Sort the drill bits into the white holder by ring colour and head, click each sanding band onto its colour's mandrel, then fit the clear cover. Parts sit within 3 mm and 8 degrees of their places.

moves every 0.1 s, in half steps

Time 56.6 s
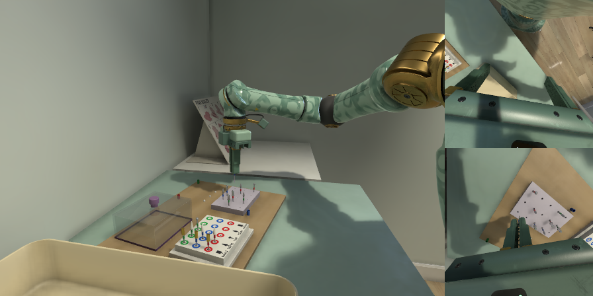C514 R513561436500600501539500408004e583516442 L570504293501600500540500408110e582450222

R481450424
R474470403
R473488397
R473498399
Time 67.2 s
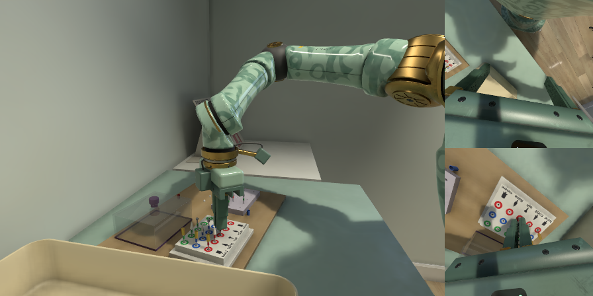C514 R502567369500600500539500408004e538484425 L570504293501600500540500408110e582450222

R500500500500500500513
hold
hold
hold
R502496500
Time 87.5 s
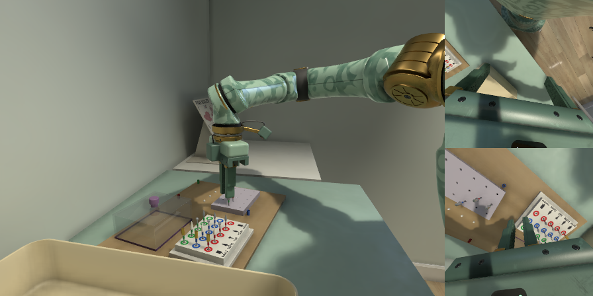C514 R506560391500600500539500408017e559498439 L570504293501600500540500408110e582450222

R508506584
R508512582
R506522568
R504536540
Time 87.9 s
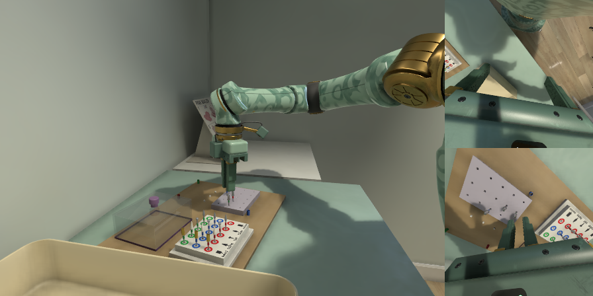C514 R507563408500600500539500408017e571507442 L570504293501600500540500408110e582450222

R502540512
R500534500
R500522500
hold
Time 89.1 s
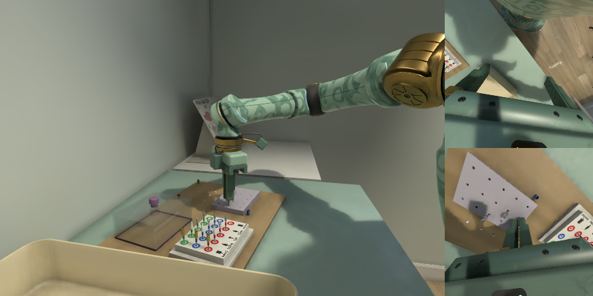C514 R507570408500600500539500408005e571509442 L570504293501600500540500408110e582450222

R500474500
R500452498
R497434490
R488428473
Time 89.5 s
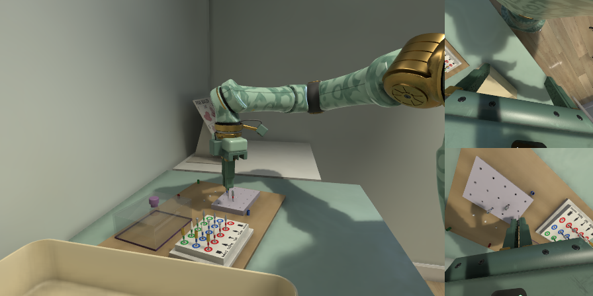C514 R507559407499600500539501408005e571507442 L570504293501600500540500408110e582450222

R469436440500500498500
R455458416
R453490410
R458516421
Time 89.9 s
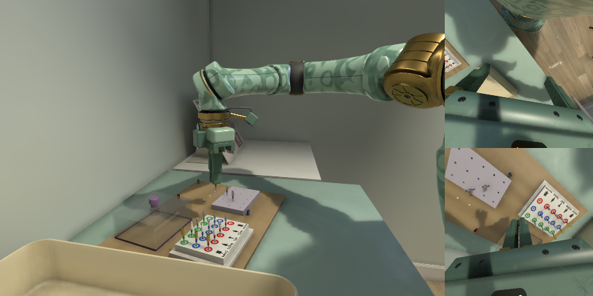C514 R498553390501600501539501408005e555494437 L570504293501600500540500408110e582450222

R475536451
R489542477
R497532494
R500516500
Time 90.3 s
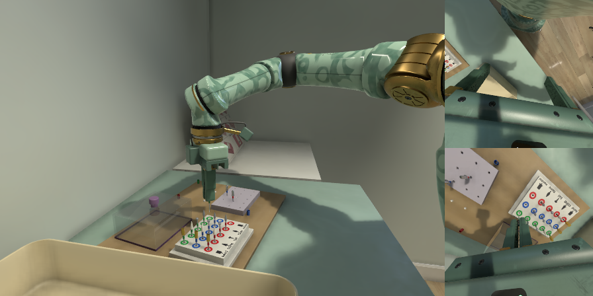C514 R496560386501600500539500408005e548488433 L570504293501600500540500408110e582450222

hold
R502502500
hold
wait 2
R502504500
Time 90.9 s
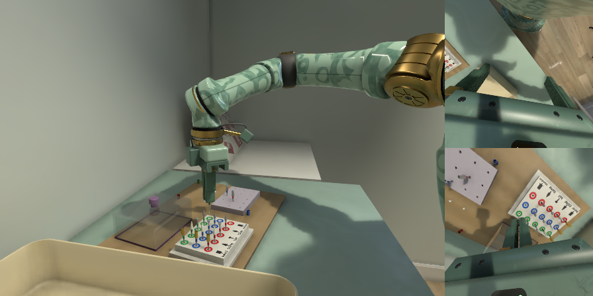C514 R496561386501600500539500408005e548488433 L570504293501600500540500408110e582450222

R502508500
R500512500
R500512500
R500510500
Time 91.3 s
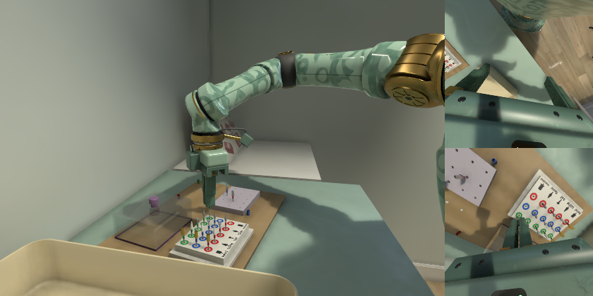C514 R496563386501600500539500408005e547488432 L570504293501600500540500408110e582450222

R500510500
R500510500
R502510500e502508500
R502510500
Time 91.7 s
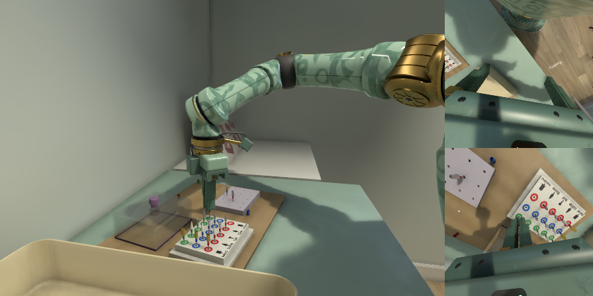C514 R496566386500600500539500408005e547489432 L570504293501600500540500408110e582450222

R500510500
R500506500
hold
hold
hold
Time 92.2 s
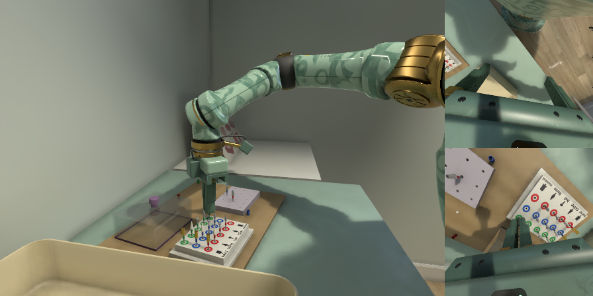C514 R496567386501600500539500408005e546489432 L570504293501600500540500408110e582450222

R502498500500500500512
hold
hold
hold
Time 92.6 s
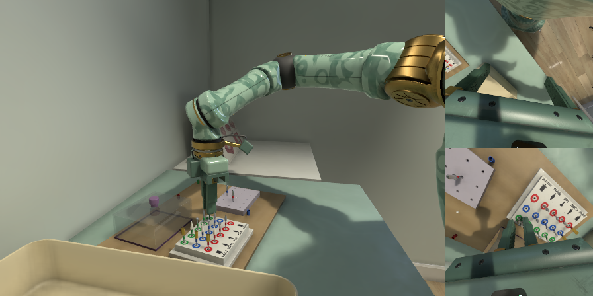C514 R496567386501600500539500408017e546489432 L570504293501600500540500408110e582450222

R500488502
R500468502
R507460517
R515470546
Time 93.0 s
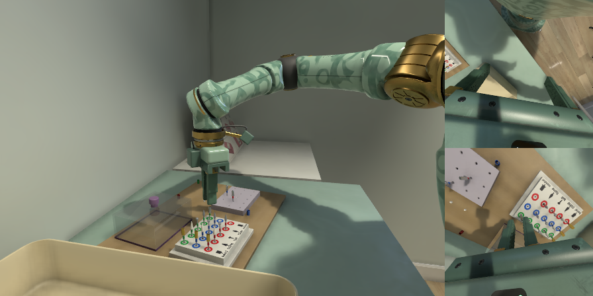C514 R496561388500600500539500408017e549490434 L570504292501600500540500408110e582450222

R525484577
R530496599
R534502608e585564530
R534506612e580554521
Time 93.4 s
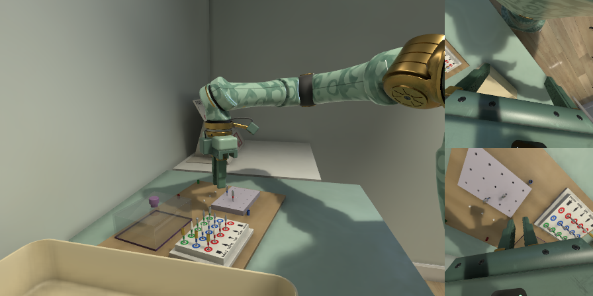C514 R501560405500600499539499408017e564502441 L570504293501600500540500408110e582450222

R533508604
R529516589
R519526560
R508538529
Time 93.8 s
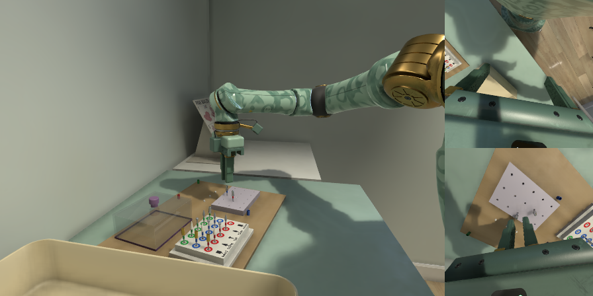C514 R507564424500600500539499408017e576510443 L570504293501600500540500408110e582450222

R501540508
R500532500
R502518500
hold
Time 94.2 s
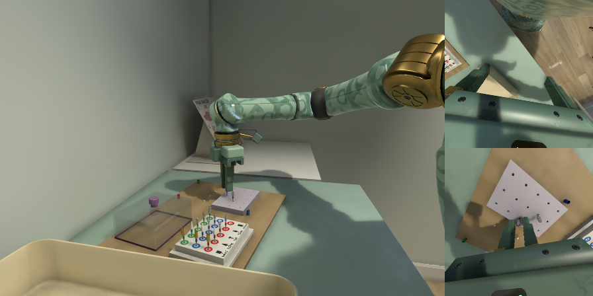C514 R507570424501600500539500408017e576512442 L570504293501600500540500408110e582450222

hold
hold
R500500500500500500483
hold
hold
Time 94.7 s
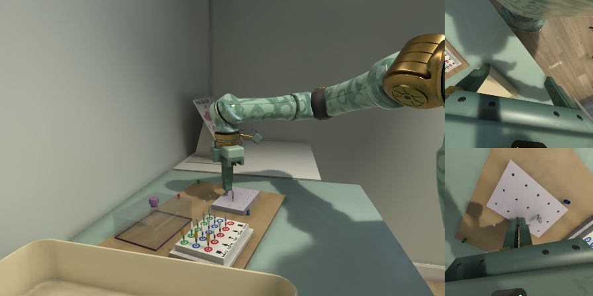C514 R507570424501600500539500408005e577512442 L570504293501600500540500408110e582450222

hold
R500488500
R500466500
R499444494
R500428486
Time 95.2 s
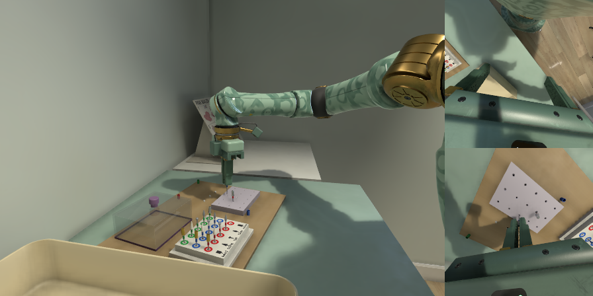C514 R507566424500600500539500408005e576510443 L570504293501600500540500408110e582450222

R497430462
R491444426
R489464407
R489484407
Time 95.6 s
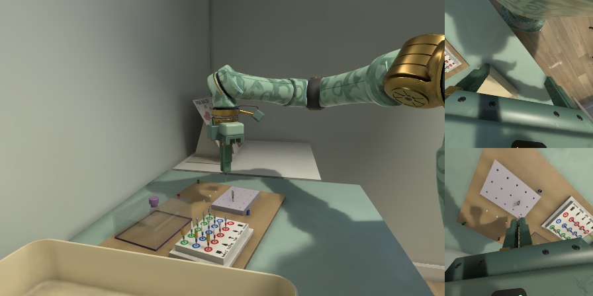C514 R505552411500600501539501408005e570504442 L570504293501600500540500408110e582450222

R490496415
R490498419
R490504415
R489512411
